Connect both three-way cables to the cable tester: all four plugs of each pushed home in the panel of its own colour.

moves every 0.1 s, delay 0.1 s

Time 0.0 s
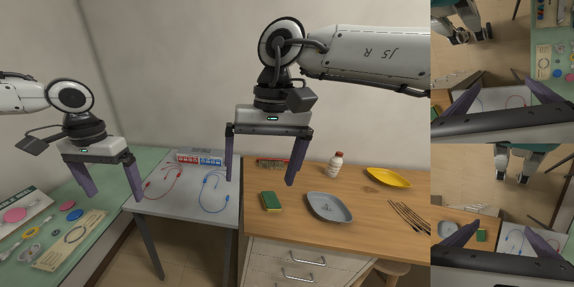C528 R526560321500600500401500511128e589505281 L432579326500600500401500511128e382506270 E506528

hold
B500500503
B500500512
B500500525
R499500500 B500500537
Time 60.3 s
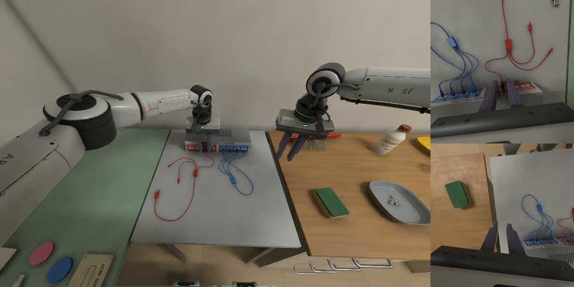C546 R561601334500600500404500527025e614522282 L489626363500600500400500503026e441542308 E501546

L500493500
L498489495500499500500
L494487485500498500500
L487489480500487500500
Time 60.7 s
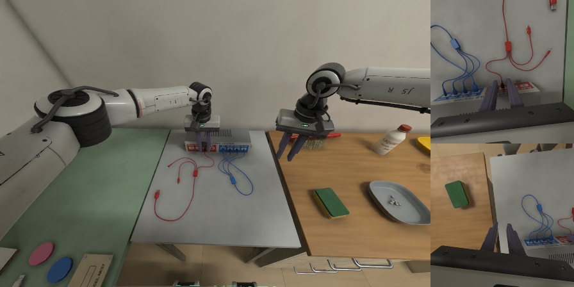C546 R561601334500600500404500527025e614522282 L488622361500600500400500502026e439540308 E501546

L479494479499469500500
L475497482499456500500
L475499488499452500500
L477500492500450500500e478491494
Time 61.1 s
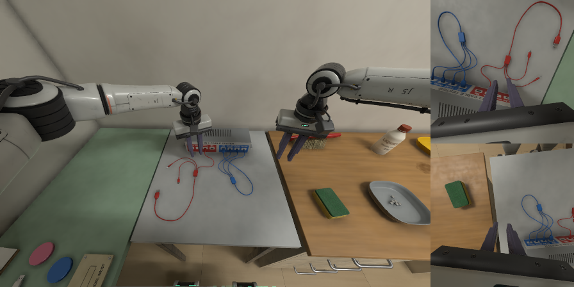C546 R561601334499600500404500527025e614522282 L479620353500600500411500454026e425535306 E501546

L478501494500450500500e482493495
L479501496499450500500e483495494
L479502497499450500500e486495495
L479502498500450500500
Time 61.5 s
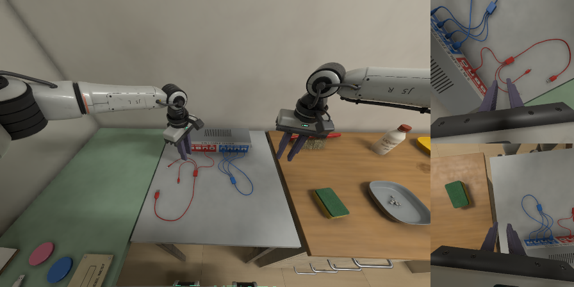C546 R561601334499600500404500527025e614522282 L469620351500600500467500406026e416532304 E501546

L478502498500450500500
L478503498500452500500
L477504498500455500500
L478506498500461500500
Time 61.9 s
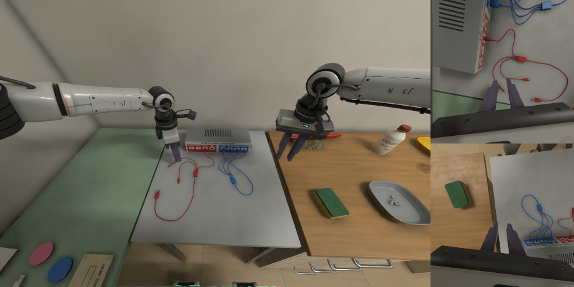C546 R561601334500600500404500527025e614522282 L461621350500600500532500405026e409531301 E501546

L480507499500469500500
L485509499500479500500
L491509500500489500500
L496507500500496500500
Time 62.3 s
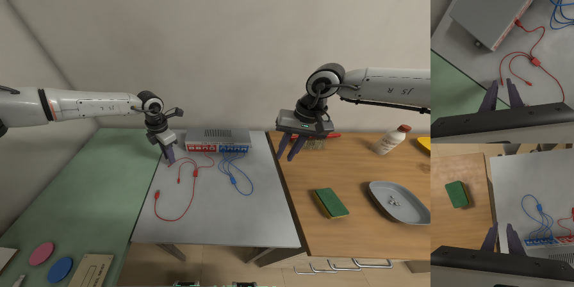C546 R561601334500600500404500527025e614522282 L452625350500600500573500432026e403531299 E501546

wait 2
L500500500
hold
L500503500
L500508499
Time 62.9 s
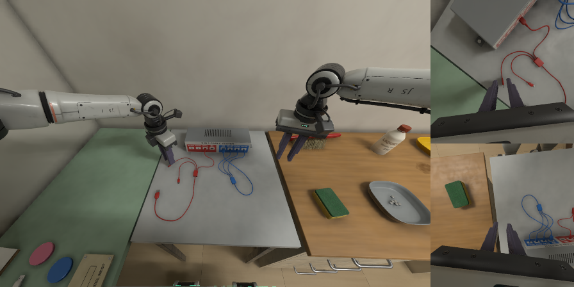C546 R561601334500600500404500527025e614522282 L451626350500600500574500433026e403532298 E501546

L500512498500499500500
L500514499e503505502
L500513500e504502502
L500509500e503503502
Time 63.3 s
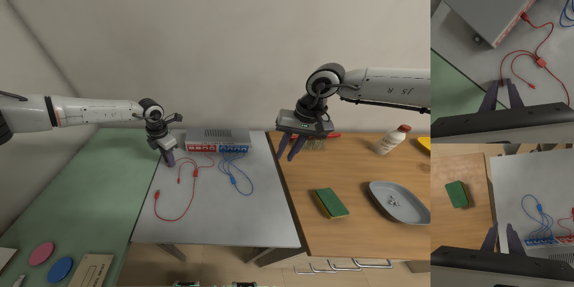C546 R561601334500600500404500527025e614522282 L451631349500600500575500434026e404534299 E501546

L500504500
hold
hold
hold
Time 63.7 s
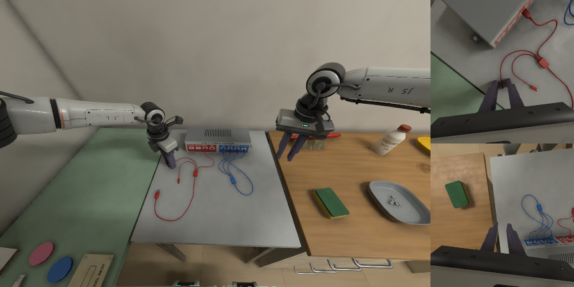C546 R561601334500600500404500527025e614522282 L451633349500600500575500434026e404535299 E501546

L499501500500500500475
hold
hold
hold
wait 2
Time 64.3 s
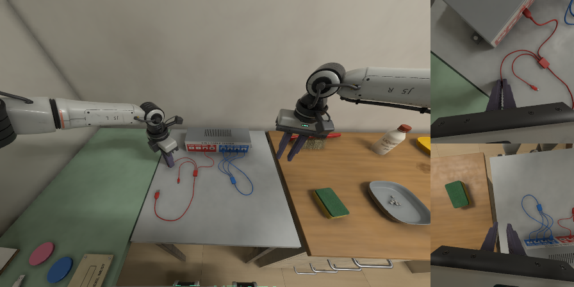C546 R561601334500600500404500527025e614522282 L451633349500600500575500434005e404535299 E501546

L501499500
L501495500
L503490501500504500500
L507486502500511500500
L513486503500522500500
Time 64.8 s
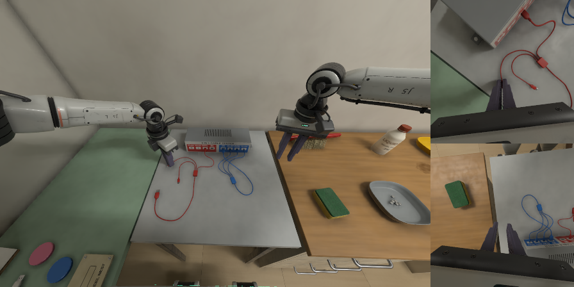C546 R561601334500600500404500527025e614522282 L451631349500600500573500432005e404534299 E501546

L517488504500535500500
L518491504500544500500
L518494503500547500500
L518496503500549500500
